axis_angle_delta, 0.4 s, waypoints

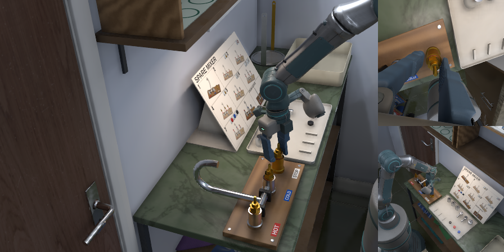R 405 189 87, -1 -15 -99, -7 -99 15, 38. Base. Camera -363 1015 924, 70 -45 -55, -58 -81 -8

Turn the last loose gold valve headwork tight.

position: 0.1 0.2 -0.1; rotation: -0.91 -0.01 0.42 0.5; gripper: 0.0
base: 0.0 0.0 0.0
